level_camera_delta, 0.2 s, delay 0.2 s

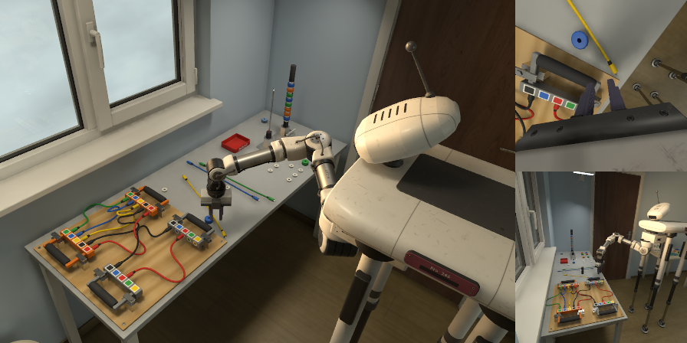R -81 1053 1115, 1 100 1, 100 -1 8, 24. Base. Camera 1155, 4 60 80, 100 -7 0

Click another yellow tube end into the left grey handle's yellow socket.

R530538515500459499500 B500500500
